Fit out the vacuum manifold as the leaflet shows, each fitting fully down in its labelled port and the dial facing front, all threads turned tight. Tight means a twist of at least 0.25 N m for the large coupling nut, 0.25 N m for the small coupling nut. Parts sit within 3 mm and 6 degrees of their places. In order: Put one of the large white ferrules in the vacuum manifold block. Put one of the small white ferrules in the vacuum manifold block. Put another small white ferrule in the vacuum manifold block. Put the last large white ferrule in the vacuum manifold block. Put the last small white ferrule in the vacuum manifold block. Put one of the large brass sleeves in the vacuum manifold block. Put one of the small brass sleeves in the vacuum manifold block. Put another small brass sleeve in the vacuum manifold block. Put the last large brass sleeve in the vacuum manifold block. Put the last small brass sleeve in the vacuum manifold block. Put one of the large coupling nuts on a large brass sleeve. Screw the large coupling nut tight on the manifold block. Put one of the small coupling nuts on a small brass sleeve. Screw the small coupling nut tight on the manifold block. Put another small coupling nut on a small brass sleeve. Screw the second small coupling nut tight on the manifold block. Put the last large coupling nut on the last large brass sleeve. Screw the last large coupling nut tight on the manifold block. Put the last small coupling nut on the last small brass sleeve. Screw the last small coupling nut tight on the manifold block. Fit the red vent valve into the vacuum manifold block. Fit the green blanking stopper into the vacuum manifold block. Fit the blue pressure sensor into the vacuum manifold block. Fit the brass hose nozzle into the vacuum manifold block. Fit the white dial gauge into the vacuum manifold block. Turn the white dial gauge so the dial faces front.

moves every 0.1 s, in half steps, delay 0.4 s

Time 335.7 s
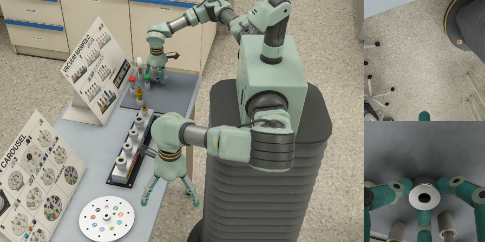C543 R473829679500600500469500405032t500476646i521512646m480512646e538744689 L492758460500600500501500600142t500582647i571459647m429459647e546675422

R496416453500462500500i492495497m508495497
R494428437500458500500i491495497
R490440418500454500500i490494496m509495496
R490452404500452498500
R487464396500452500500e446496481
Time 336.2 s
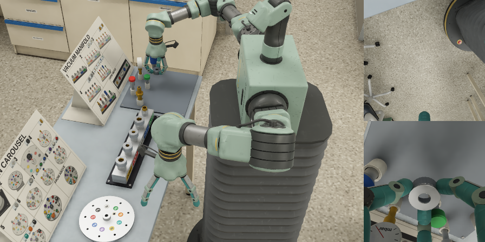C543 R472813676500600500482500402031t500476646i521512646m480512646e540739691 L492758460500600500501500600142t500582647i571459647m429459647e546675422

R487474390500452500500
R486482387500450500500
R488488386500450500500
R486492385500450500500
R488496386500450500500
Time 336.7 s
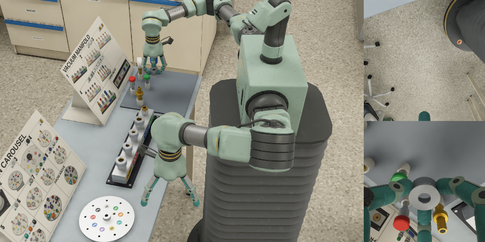C543 R469803660500600500514500401031t500476646i521512646m480512646e535737689 L492758460500600500501500600142t500582647i571459647m429459647e546675422

R486498385500450500500
R486500385500450500500
R486500385498450500500
R487502390498452500500
R490508402500458500500
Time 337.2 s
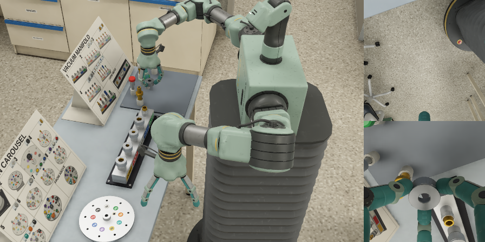C543 R466802637500600500546500411031t500476646i521512646m480512646e522738683 L492758460500600500501500600142t500582647i571459647m429459647e546675422

R491518422500466500500
R496528451500478500500
R499534476
R501526492
R502514498
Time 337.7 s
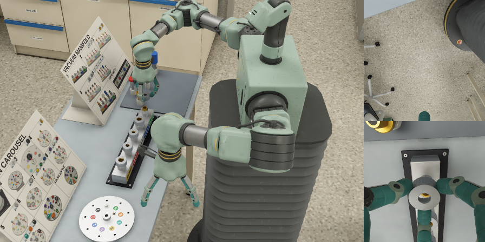C543 R463803616500600500572500431031t500476646i521512646m480512646e506740673 L492758460500600500501500600142t500582647i571459647m429459647e547675422

hold
hold
hold
hold
R502506500
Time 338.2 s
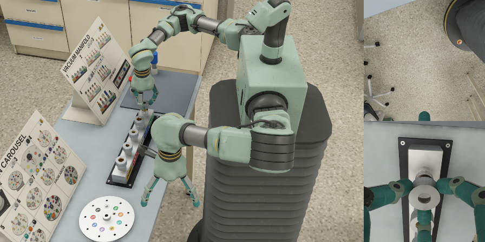C543 R462808611500600500577500436031t500476646i521512646m480512646e502743669 L492758460500600500501500600142t500582647i571459647m429459647e547675422

R502512500
R502518500
R502518500
R502514500
R502510500
R502506500
R502504500
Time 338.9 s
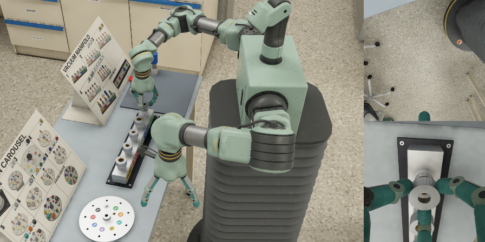C543 R462810611500600500577500436031t500476646i521512646m480512646e502744669 L492758460500600500501500600142t500582647i571459647m429459647e547675422

Rt500508497i488494495m508495497
Rt500509497
hold
hold
R502500500500538500500
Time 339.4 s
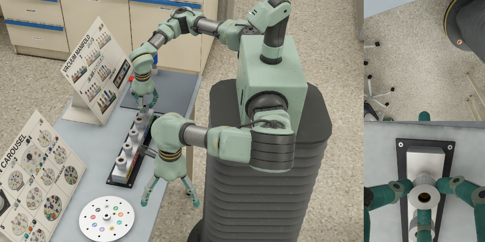C543 R462812611500600500577500436031t500476646i521512646m481511645e503746668 L492758460500600500501500600142t500582647i571459647m429459647e547675422

R502500500500576500500
R502500500500608500500
R502502500500620500500
R502502500500626500500t500508497i488495495m506495497
R502502500500628500500
R502502500500628500500
R502500498500628500500
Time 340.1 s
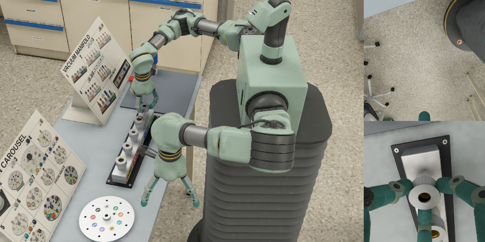C543 R462812611500600500554500416031t500476646i522511646m481511645e503748668 L492758460500600500501500600142t500582647i571459647m429459647e547675422

R502500498500628500500
R502500498500622500500t500509497i488495495m508494498
R502500498500590500500
R502500498500554500500
hold
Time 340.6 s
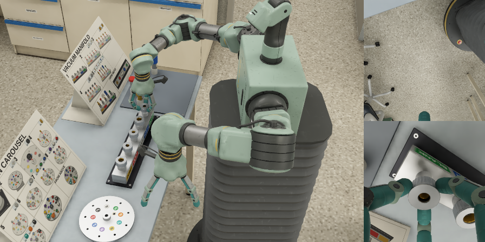C543 R462813611500600500481500402031t500476646i521511646m480511645e505754667 L492758460500600500501500600142t500582647i571459647m429459647e547675422

Rt500508497i490496496m508496497
Ri491496496m507497497
Rt500507497m506497497
Rt500505498i494497497m505498498
R504498500t500502500i498499500m502499500
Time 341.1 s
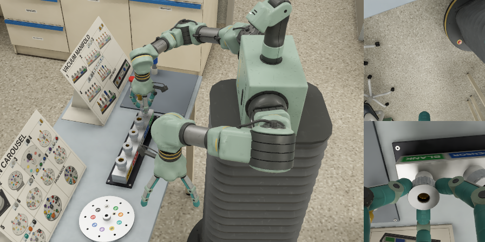C543 R462813611500600500425500433031t500475646i521511646m480510646e506759666 L492758460500600500501500600142t500582647i571459647m429459647e547675422

R504496500500490500500t500499500i501500500m500500501
R504496500500454500500t500498500i502501500m498501500
R502498500500412500500t500497500i503502500m498501500
R502496500500378500500t500497500m498502500
R502496502500362500500m499501500
R502496502500356500500i502501500m498502500
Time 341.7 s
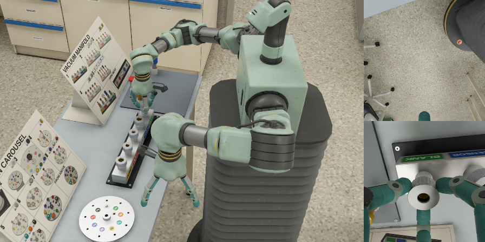C543 R462812611500600500426500432034t500474646i522512646m478511646e506759666 L492758460500600500501500600142t500582647i571459647m429459647e547675422

R502498502500354500500i502501500m498502500
R502498500500352500500i501501500
R502498500500352500500e488460501
R502498500500352500500i500501500
R502498500500354500500m500501500
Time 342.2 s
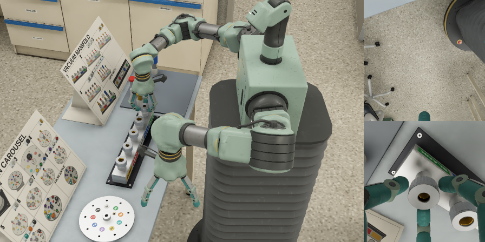C543 R462812611500600500501500400041t500471646i525514646m476513646e504753668 L492758460500600500501500600142t500582647i571459647m429459647e547675422

R504498502500354500500
R502496502500354500500
R502496502500352500500
R502496500500352500500
R502498500500352500500
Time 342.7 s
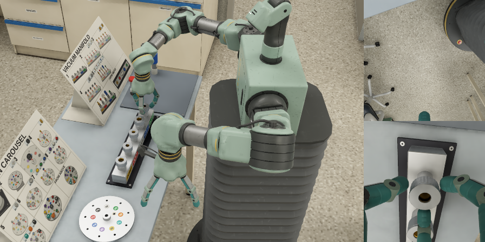C543 R462813611500600500585500447043t500470646i525515646m474515646e503745668 L492758460500600500501500600142t500582647i571459647m429459647e546675422

R502498500500354500500
R502498500500354500500
R502498500500354500500
R504498500500352500500
R504496500500352500500
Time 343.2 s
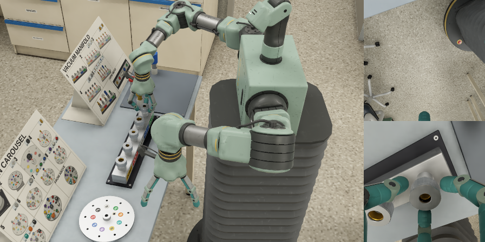C543 R462812611500600500594500534043t500471646i525515646m475515646e501739668 L492758460500600500501500600142t500582647i571459647m429459647e546675422

R504496500500352500500
R502498500500352500500e487464490
R502498500500354500500
R502498502500354500500
R502496502500354500500
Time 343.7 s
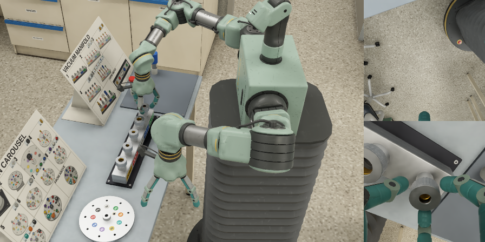C543 R462812611500600500512500599043t500471646i525515646m475515646e500733668 L492758460500600500501500600142t500582647i571459647m429459647e546675422

R502496502500352500500t500503500i497498500m503498500
R502498500500352500500t500504500i496497500m504497500
R502498500500360500500t500504500
R502498500500398500500t500504500i496498500m504498500
R502498500500450500500t500502500i496498500m500501500
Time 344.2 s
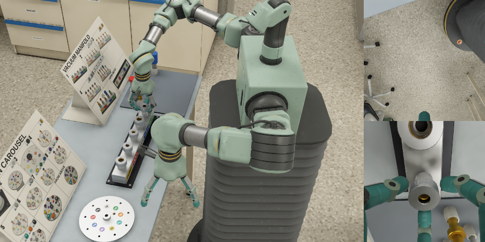C543 R462812611500600500423500564043t500471646i525515646m475515646e498727666 L492758460500600500501500600142t500582647i571459647m429459647e547676422

R502498500500522500500t500507498i490494496m511494496
R502498500500584500500t500515494i482489490m520489490
R502498502500624500500t500514494i484490491m519489491
R502498500500644500500t500512494i485492492m516490491
R502496500500650500500t500511495i486493493m514490492
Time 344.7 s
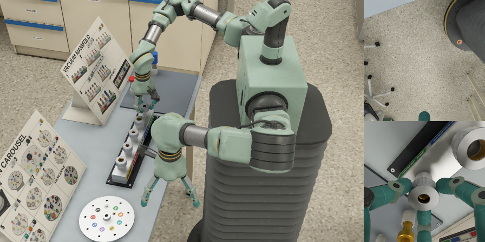C543 R462812611500600500400500498034t500475647i521512647m478513647e497722665 L492758460500600500501500600142t500582647i571459647m429459647e547675422

R502496500500652500500m514490493
R504496500500652502500t500513494i483491491m517488491
R504496500500654502500t500516493i480489489m520486489
R504496500500654502500t500518492i478488487m522485487
R502496498500654500500
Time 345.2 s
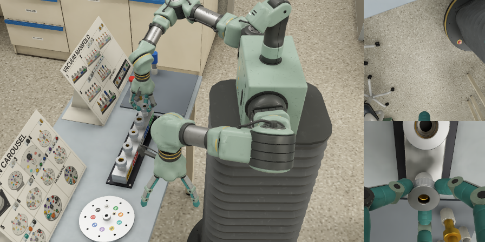C543 R462813611500600500432500573031t500476646i520511646m480512646e498727666 L492758460500600500501500600142t500582647i571459647m429459647e547676422

R502496498500652500500
R502496498500652500500
R502496498500652500500
R502496498500654502500
R502496498500654502500e506528501
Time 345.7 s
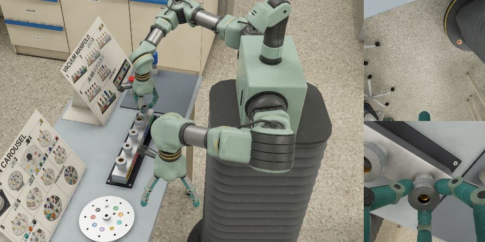C543 R462813612500600500529500596030t500477646i519511646m480512646e500733668 L492758460500600500501500600142t500582647i571459647m429459647e547676422

R502496498500654502500
R502496498500652500500
R500496498500652500500t500516492i479489488m520485487
R500496498500652500500
R500496498500654502500
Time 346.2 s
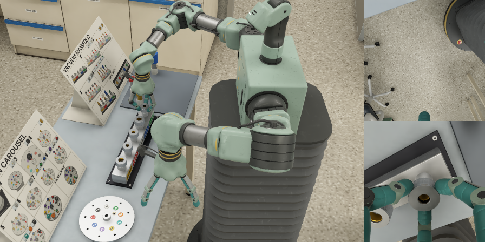C543 R462813612500600500594500533030t500477646i520511646m480512646e501739668 L492758460500600500501500600142t500582647i571459647m429459647e547675422

R500496498500654502500t500517492i478489487m521485487
R500496500500654502500t500518492i477488487m522484487
R500496500500652500500
R500496500500652500500
R500496500500652500500
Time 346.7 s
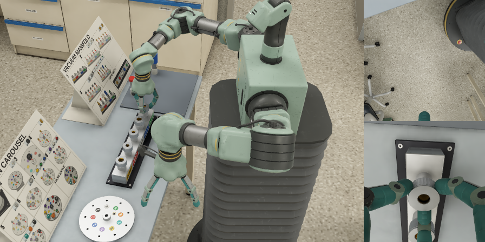C543 R462813611500600500576500436030t500476646i520511646m480512646e503746668 L492758460500600500501500600142t500582647i571459647m429459647e547675422

R500496500500654502500
R500496500500654502500
R500496500500646500500
R502496500500606500500
R502496502500562500500
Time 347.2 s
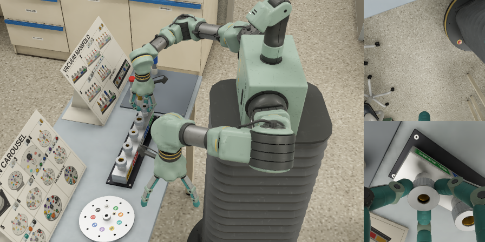C543 R462813611500600500473500404030t500476646i519511646m480511646e505753668 L492758460500600500501500600142t500582647i571459647m429459647e546675422

Rt500513495i484493493m515489492
Ri485493493m514489492
Rt500514494i484492492m516488491
Rt500513494i485493492m514489492
Rt500510496i489495495m511491495
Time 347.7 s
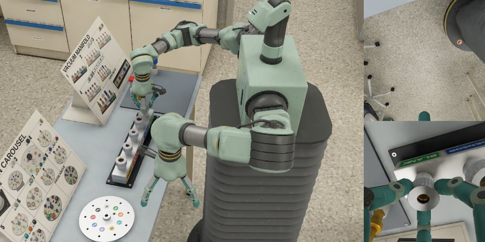C543 R462813611500600500414500449030t500476646i519511646m480511646e506760666 L492758460500600500501500600142t500582647i571459647m429459647e546675422

Rt500503499i496498499m504497499
R502496500500490500500t500499500i501500500m499500500
R502496500500452500500t500498500i502501500m498501500
R502498500500408500500t500497500i502501500m497501500
R502498502500374500500t500497500i502501500m498502500
R502498500500358500500
R502498500500352500500t500499500
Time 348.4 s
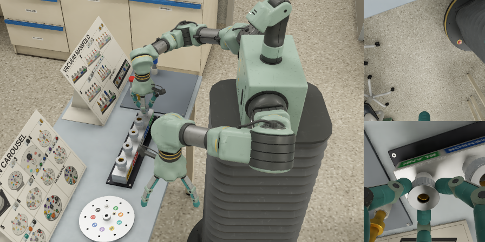C543 R462813611500600500414500449034t500474646i521512646m478512647e506760666 L492758460500600500501500600142t500582647i571459647m429459647e547675422

R502498500500350500500i502502500m499501500
R504498500500348500500
R504496502500348500500i502502500m499501500
R504496502500348500500t500499500
R502496502500348500500
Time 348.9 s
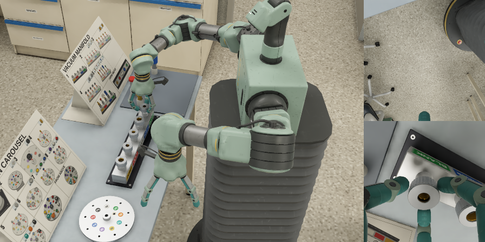C543 R462813611500600500473500404039t500471646i523513646m476514647e505754667 L492758460500600500501500600142t500582647i571459647m429459647e546675422

R502498500500348500500i501500500
R502498500500348500500e486460496
R502498500500348500500
R502496500500348500500
R502498500500348500500
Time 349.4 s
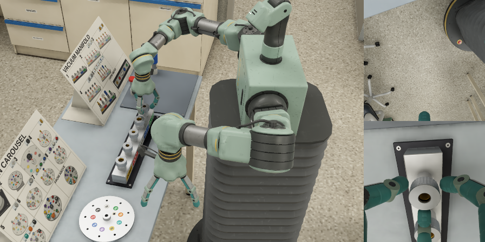C543 R462813611500600500576500435043t500470646i525515646m475515647e503747668 L492758460500600500501500600142t500582647i571459647m429459647e546675422

R502498500500348500500
R502498500500348500500
R502496502500348500500
R502496502500348500500
R502496502500348500500
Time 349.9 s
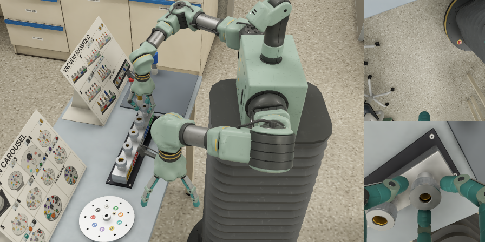C543 R462813611500600500595500532043t500470646i526515647m475515647e501739668 L492758460500600500501500600142t500582647i571459647m429459647e546675422

R504498500500348500500
R502498500500348500500
R502498500500348500500
R502498500500348500500
R504498500500348500500
